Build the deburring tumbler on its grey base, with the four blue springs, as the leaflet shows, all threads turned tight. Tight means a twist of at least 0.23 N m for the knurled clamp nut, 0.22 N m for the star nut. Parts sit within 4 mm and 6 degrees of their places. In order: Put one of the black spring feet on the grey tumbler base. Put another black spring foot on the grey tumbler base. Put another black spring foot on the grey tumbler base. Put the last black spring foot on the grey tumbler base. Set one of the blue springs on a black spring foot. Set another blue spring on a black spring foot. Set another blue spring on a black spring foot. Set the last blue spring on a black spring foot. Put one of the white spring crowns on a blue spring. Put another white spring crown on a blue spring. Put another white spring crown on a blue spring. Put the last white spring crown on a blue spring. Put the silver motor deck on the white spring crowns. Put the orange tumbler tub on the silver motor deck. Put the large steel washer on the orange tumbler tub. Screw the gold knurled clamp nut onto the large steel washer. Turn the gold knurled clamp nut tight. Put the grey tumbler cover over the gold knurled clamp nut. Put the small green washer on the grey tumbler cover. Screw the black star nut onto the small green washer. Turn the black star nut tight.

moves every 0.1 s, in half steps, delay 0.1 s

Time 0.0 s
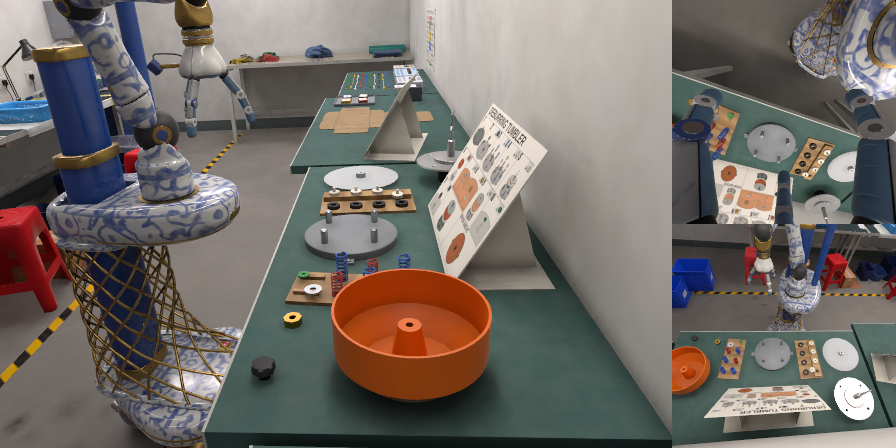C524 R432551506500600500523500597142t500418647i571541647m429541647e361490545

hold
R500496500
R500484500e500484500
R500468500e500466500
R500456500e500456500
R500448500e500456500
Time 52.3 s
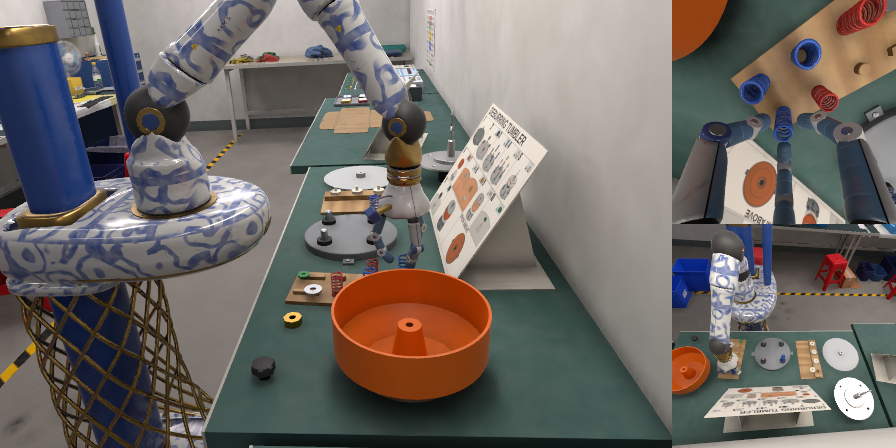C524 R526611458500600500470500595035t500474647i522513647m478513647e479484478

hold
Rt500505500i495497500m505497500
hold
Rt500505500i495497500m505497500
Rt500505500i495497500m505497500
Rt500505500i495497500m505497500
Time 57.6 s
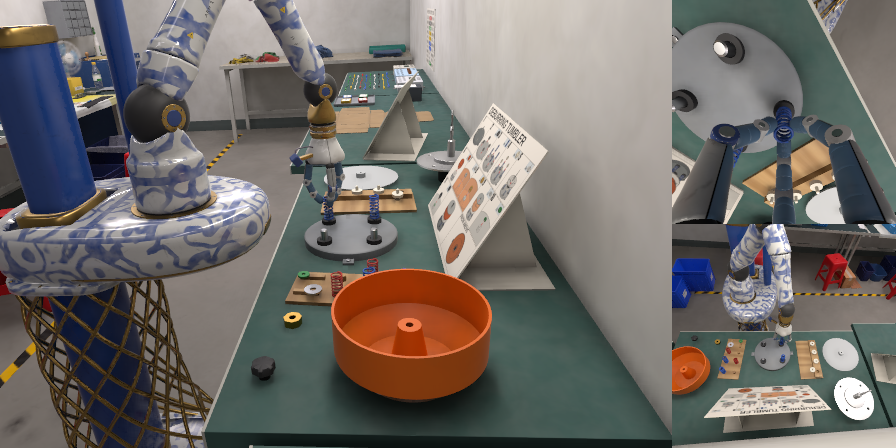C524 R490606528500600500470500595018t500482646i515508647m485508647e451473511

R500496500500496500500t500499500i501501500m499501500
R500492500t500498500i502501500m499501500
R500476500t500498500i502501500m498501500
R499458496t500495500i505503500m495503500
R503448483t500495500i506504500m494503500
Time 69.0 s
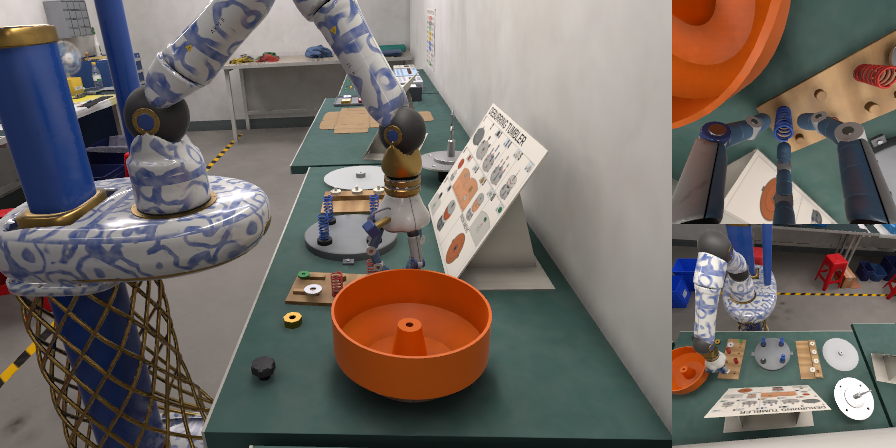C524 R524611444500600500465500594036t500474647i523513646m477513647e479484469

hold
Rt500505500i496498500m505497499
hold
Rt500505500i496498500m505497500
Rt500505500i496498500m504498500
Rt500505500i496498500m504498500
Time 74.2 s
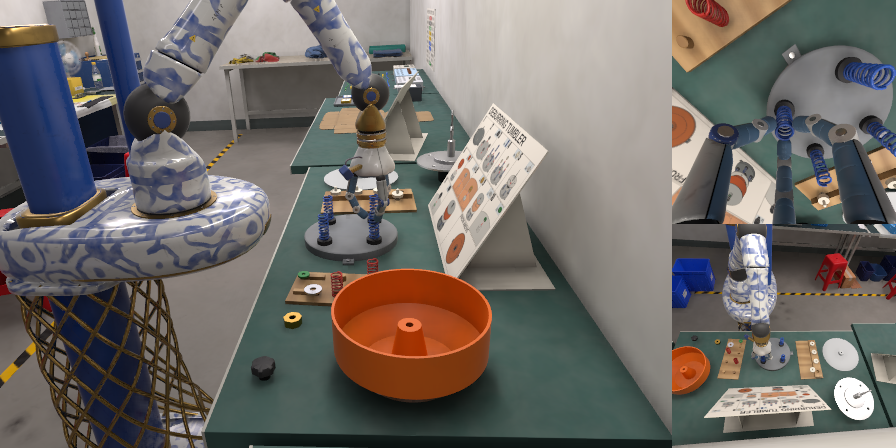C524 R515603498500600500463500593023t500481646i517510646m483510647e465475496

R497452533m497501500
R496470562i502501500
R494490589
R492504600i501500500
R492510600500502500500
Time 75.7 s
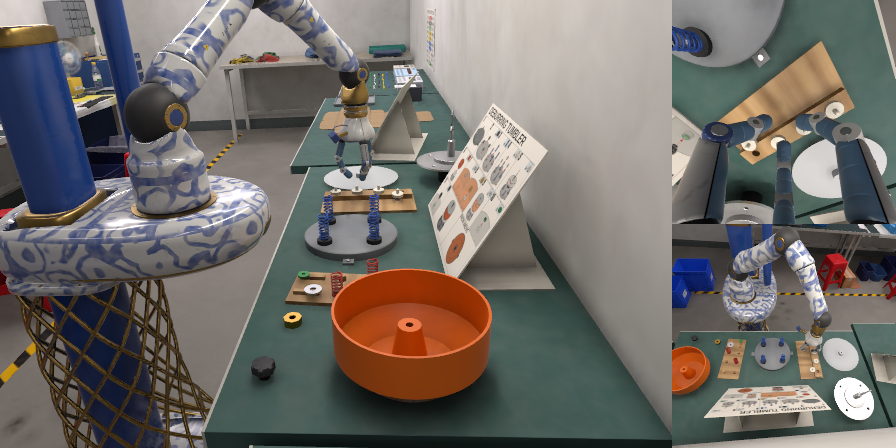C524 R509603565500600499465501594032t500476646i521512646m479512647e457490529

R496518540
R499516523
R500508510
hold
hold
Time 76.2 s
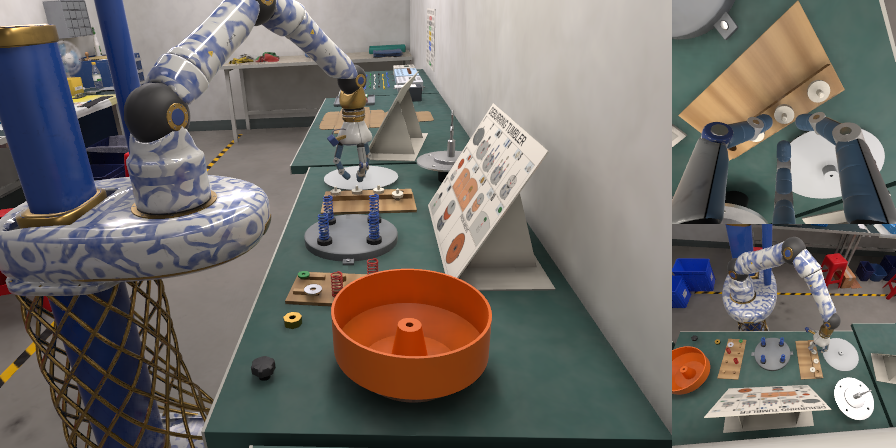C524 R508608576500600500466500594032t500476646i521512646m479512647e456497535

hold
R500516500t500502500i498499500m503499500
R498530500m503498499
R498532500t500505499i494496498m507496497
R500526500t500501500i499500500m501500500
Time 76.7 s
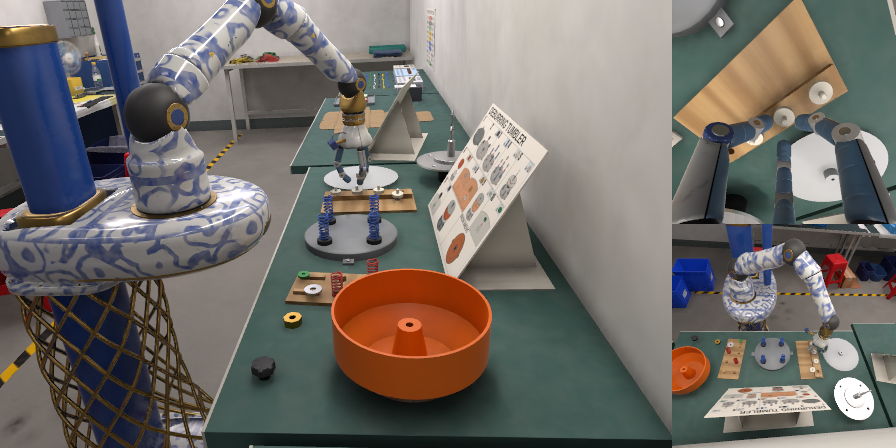C524 R508611576500600500466500594029t500478646i520511646m481511647e457499535

R500516500t500503499i497498499m504498499
R500508498t500500501i500500501m498501501
R500504498t500502499i498499499m502499499
Rt500500501i501500501m498501501
hold
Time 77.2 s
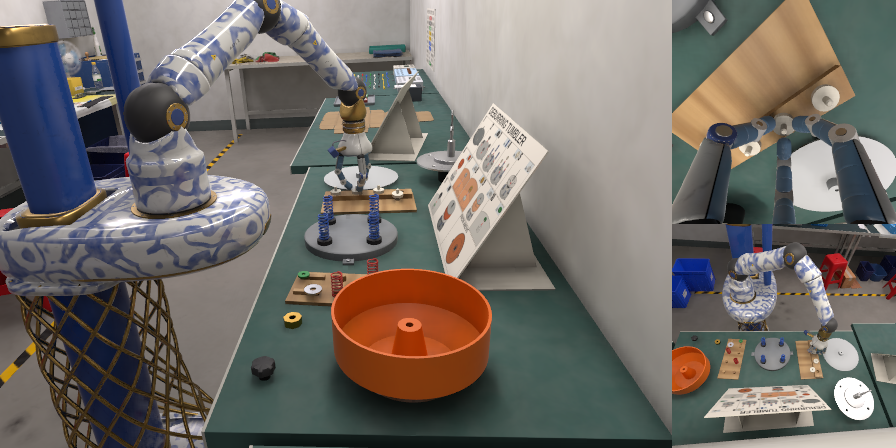C524 R508615576500600500466500594022t500480646i517510646m484509646e458501536

Rt500499501
R500498500t500502500i498499500m501499500
Rt500505500i496498500m504498500
Rt500505500i496498500
Rt500505500i496498500m504498500
Rt500505500i496498500m504498500
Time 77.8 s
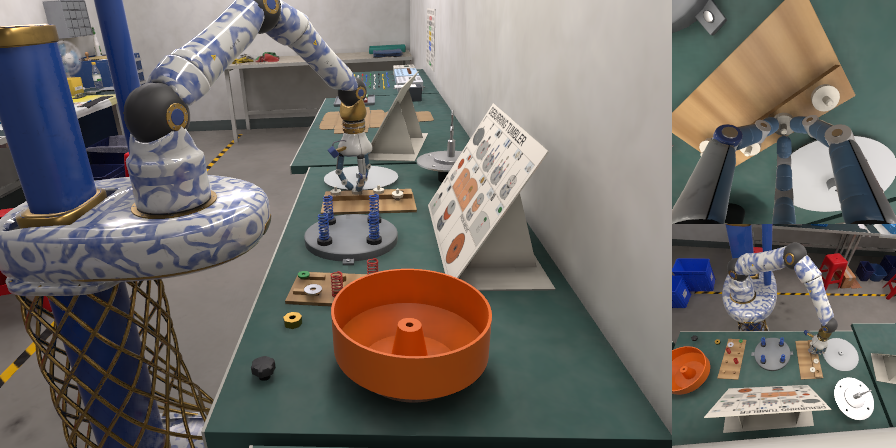C524 R508615576500600500466500594016t500485647i514508647m486508646e458501536

Rt500505500i496498500m504498500
Rt500505500i496498500m504497500
Rt500505500i495498500m504497500
Rt500500499i495497500m504497500
Rt500503498i497498498m502499498
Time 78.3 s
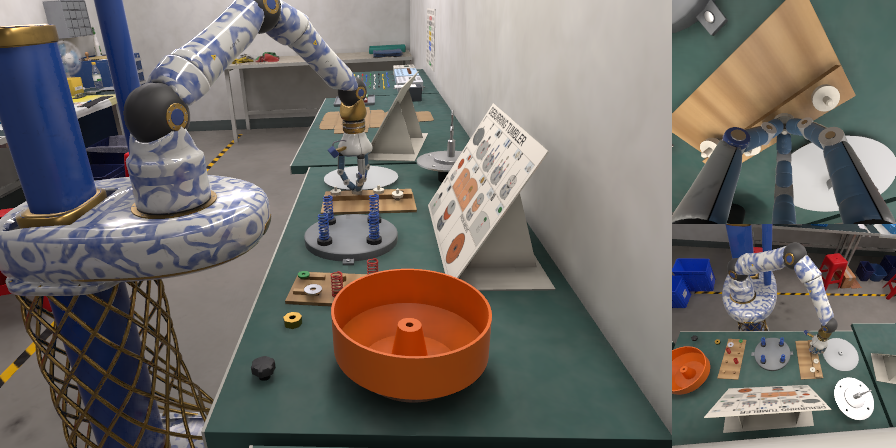C524 R508615576500600500466500594005t500490648i510506647m491505647e458501536

Rt500507497i494496496m506497496
Rt500511495i490495493m510495493
Ri489494493m511494494
R500492500
R500480500
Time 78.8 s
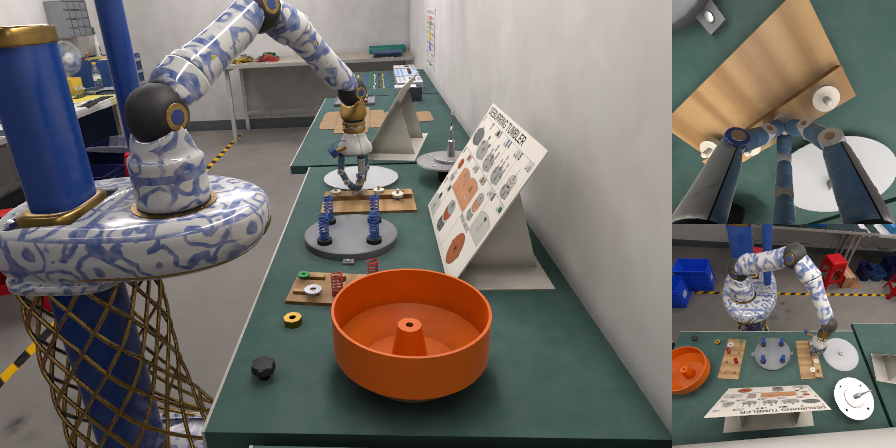C524 R508615576500600500466500594003t500491647i508505646m492505646e458501536

R500466500
R496454493
R491442465
R483434436e471432459
R476440413
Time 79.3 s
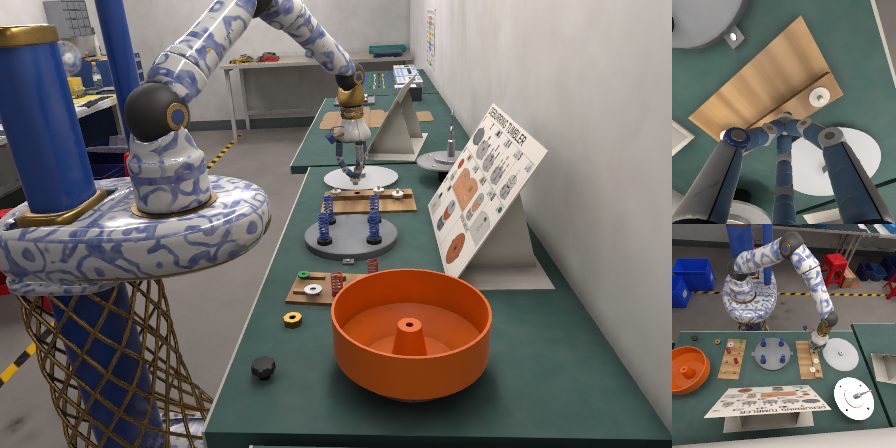C524 R507603571500600500466500594003t500491647i508505646m492505646e456493532

R472454404
R473466397
R472472395
R470478394
R470482392
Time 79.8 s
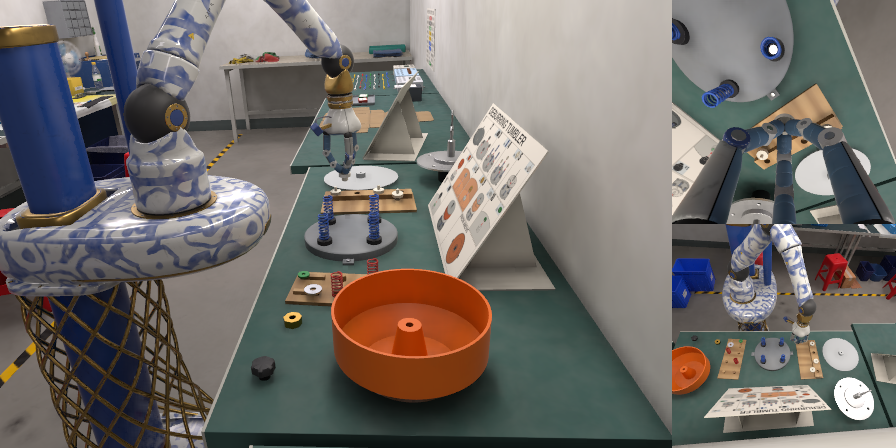C524 R500593544501600501466499594003t500491647i508505646m492505646e448475515

R472484391e476464444
R472486391e475468446
R470490394
R472494395
R476500411
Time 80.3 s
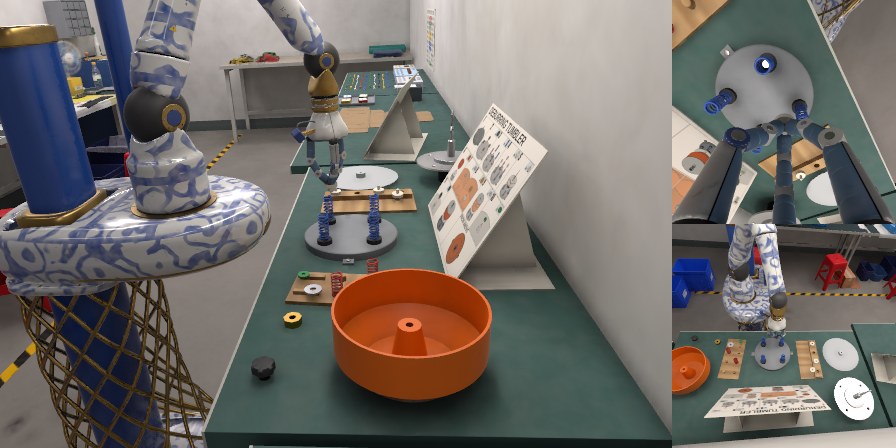C524 R492589515501600501466500594003t500491647i508505646m492505646e442464499

R480504431
R488506453
R494508469
R497506484
hold
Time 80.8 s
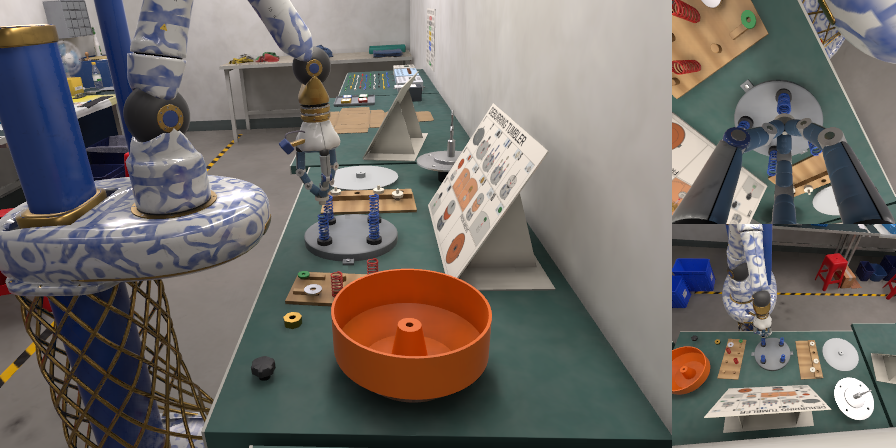C524 R488590500501600500466500594003t500491647i508505646m492505646e440462490

hold
hold
R500510500i490493494m510493494
R500518500
R500522500
R500520500
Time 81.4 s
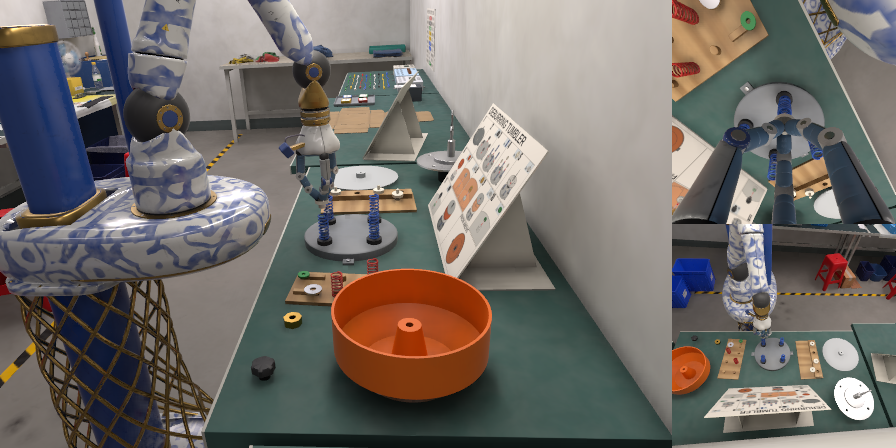C524 R488592500500600500466500594003t500491647i509505646m492505646e442463492

R498516500
R500510500
R500508500
R500508500
R500510500
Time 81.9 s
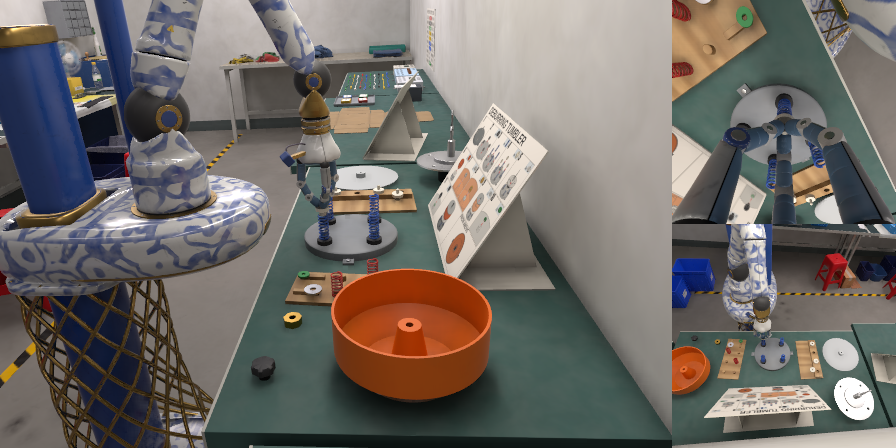C524 R488597500500600500466500594003t500491647i509505646m492505646e445464494

R500510500
R500508500
R500506500
hold
hold
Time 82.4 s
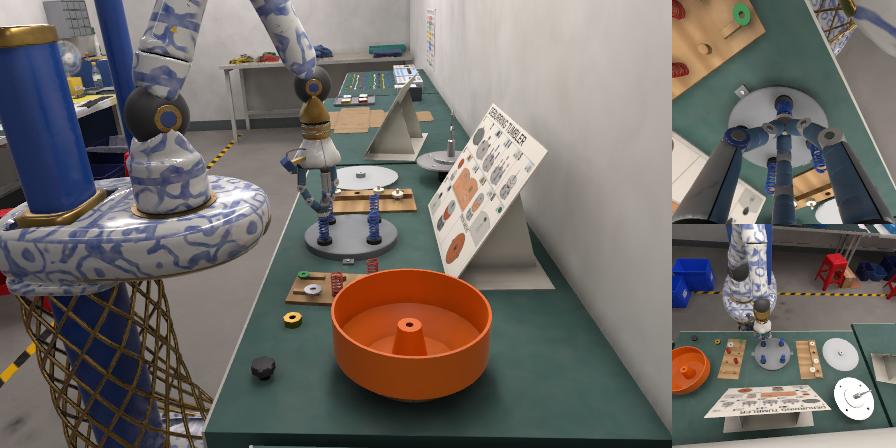C524 R488599500500600500466500594003t500492647i509505646m492505646e447465495

R500502500500496500500t500506496i492495495m507494495
R500500500500494500500t500502499i497498499m503498499
R500498500t500499500i501500500m500501500
R500492500t500499500i501501500m499501500
R500476500t500499500i502501500m498501500
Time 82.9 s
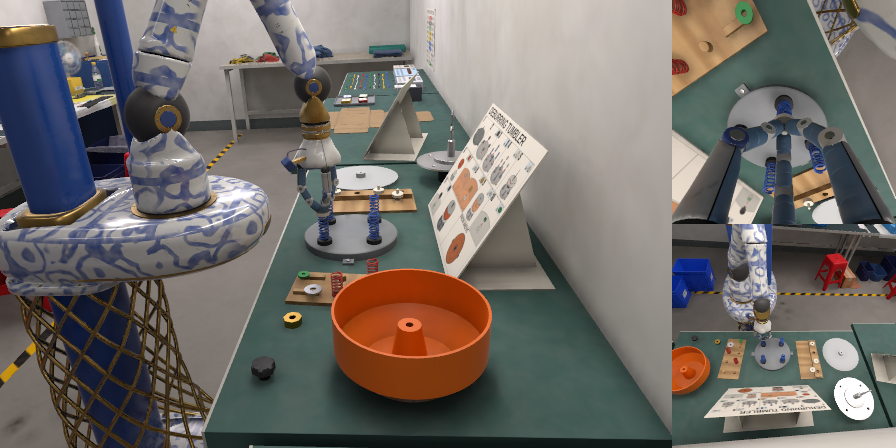C524 R488599500501600500463500593005t500490647i509505647m491505647e447465494

R503460504t500498500i502501500m498501500
R514454520t500494500i505503500m495503500
R531456541t500491500i506504500m493504500
R548474564e509510533
R557492578e529524553
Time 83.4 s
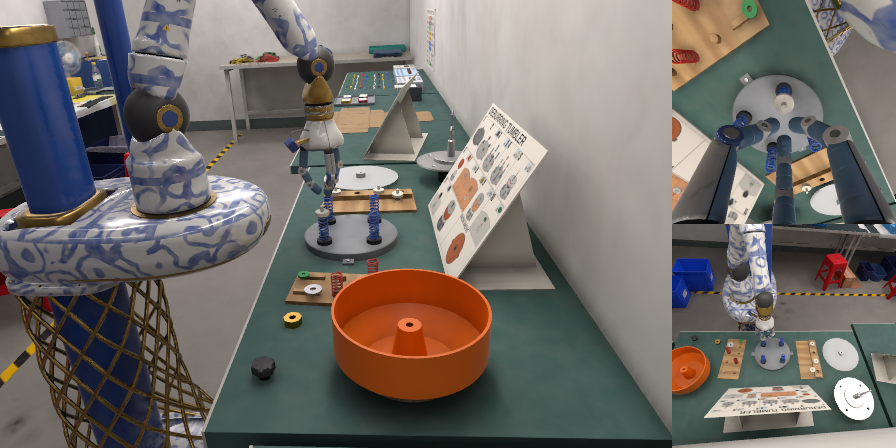C524 R491589505501600500463500593016t500484647i514508647m486508646e441463492

R560506586e538532557
R562514583500502500500
R560520584
R560524582
R560526582
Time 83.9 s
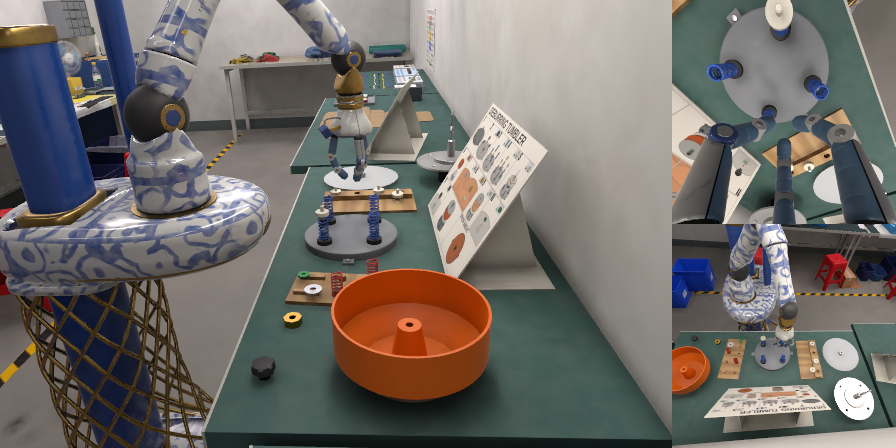C524 R507591527499600499464501593024t500480647i517510647m483510647e451472508

R562528581
R560530582502502498500e539564551
R560532582e537570552
R559536580e540574545
R556538576e541580539
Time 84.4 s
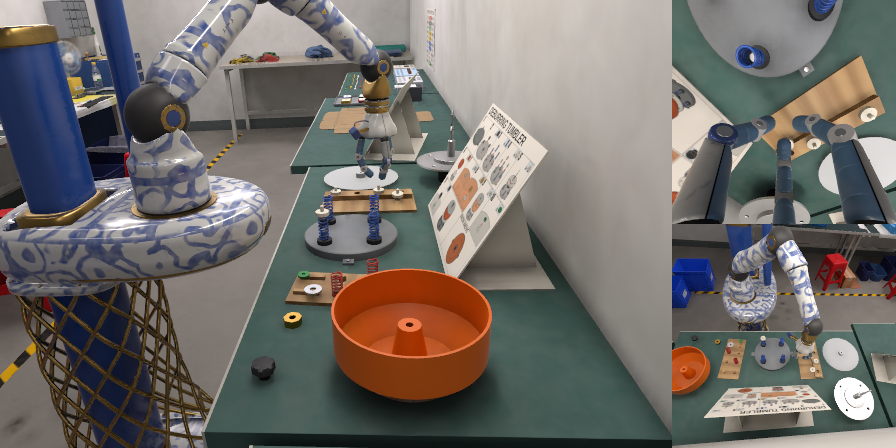C524 R523598550500600498465501594024t500480647i517510647m483510647e463489522

R548536566504502499500e535574530
R539530549
R527524531
R516518519502500498500
R506510509
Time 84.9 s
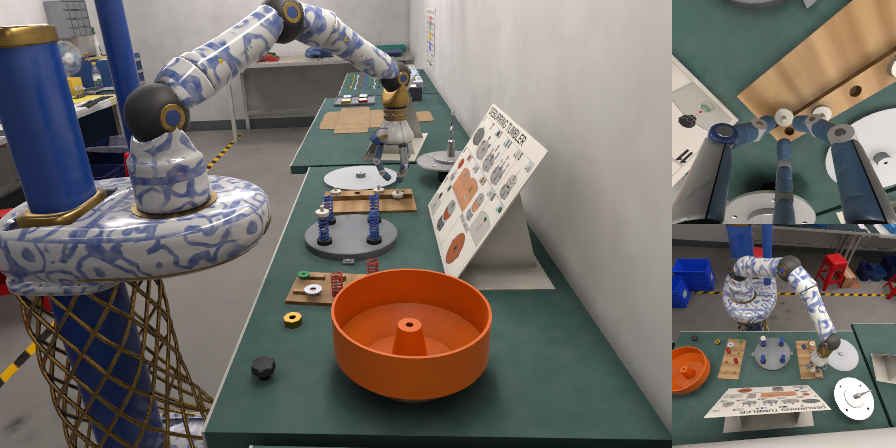C524 R535607565499600499465500594024t500480647i517510647m483510647e471507530

hold
hold
hold
hold
R501504496504500499500
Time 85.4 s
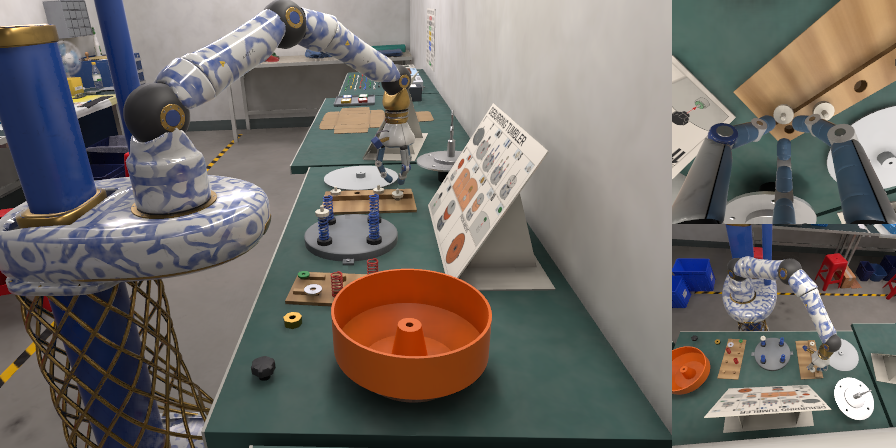C524 R535608566500600500465500594024t500480647i517510647m483510647e472509530

R501510494508500500500
R500520492515500501500
R500526492520500500500
R499524496516500501500
R500518500508500500500
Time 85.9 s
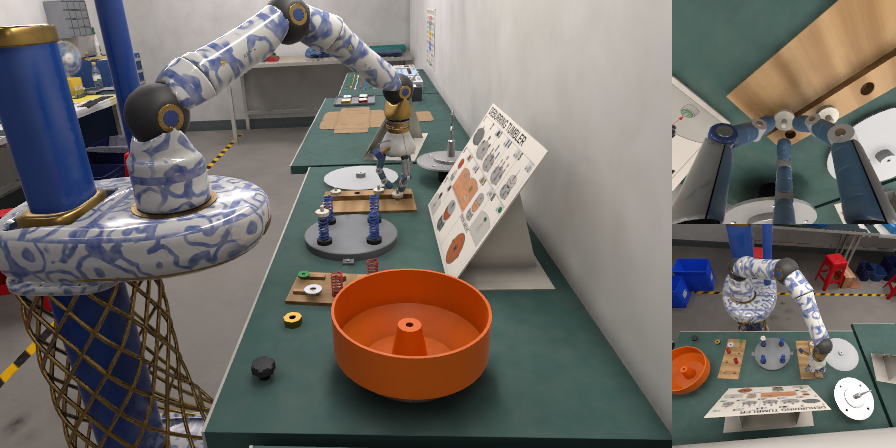C524 R536613565500599512466489593024t500480647i517510647m483510647e474507526

R500512502
R498508502
hold
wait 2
Rt500504500i497498500m502498500
Rt500506500i495497500m504497500
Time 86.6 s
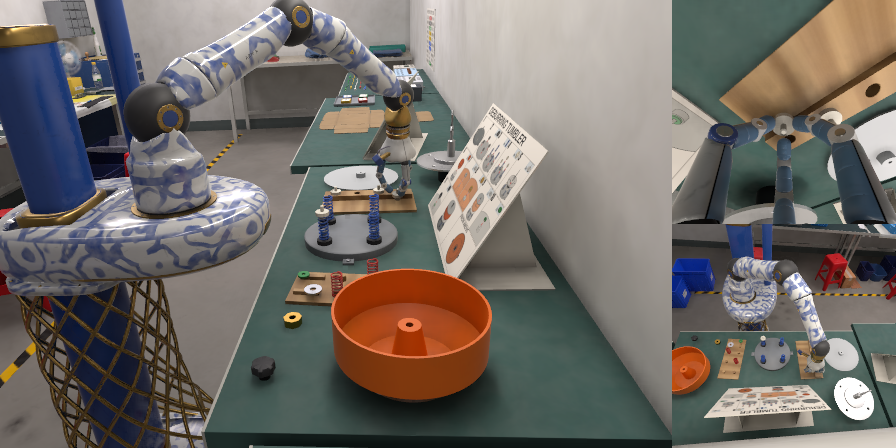C524 R535616566500599514465487593024t500480647i517510647m483510647e476508525

Rt500506500m504497500
Rt500506500i495497500m505498500
Rt500506500i495497500m505498500
Rt500506500i495497500m505498500
Ri495497500m505497500
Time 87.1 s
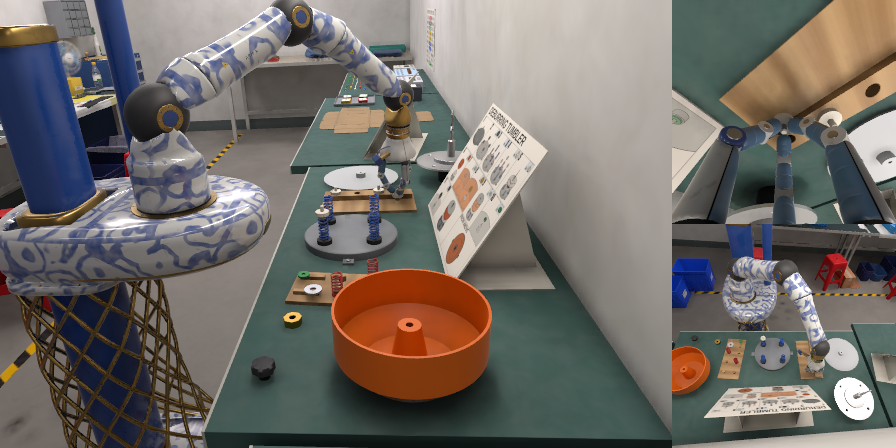C524 R535616566500599514465487593009t500489647i511506647m488507647e476508525

Rt500500499i499499499m505497500
Rt500504498i496498498m502499499
Rt500508496i492496495m505497496
Rt500511495i488493493m509495494
hold
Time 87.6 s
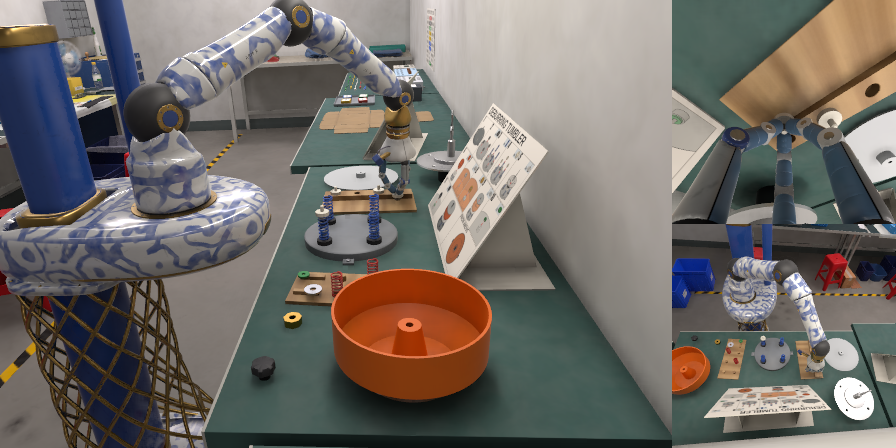C524 R535615566500599514465487593004t500490647i509505647m491505647e476508525

R500498500m509494494
R500492500
R500482500m510494494
R500470500
R499456494498500500500
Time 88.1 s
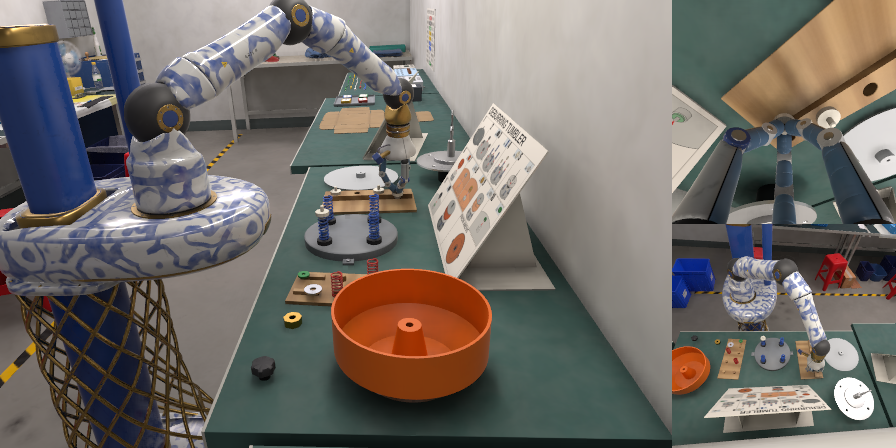C524 R535614566500599514465487593003t500491647i508505647m492505646e475506525

R492442473496500501500
R483432448492500500500
R477440427490500500500i488492493
R473452416490500500500t500510495m511493493e468438472
R473464408490500500500e467444470
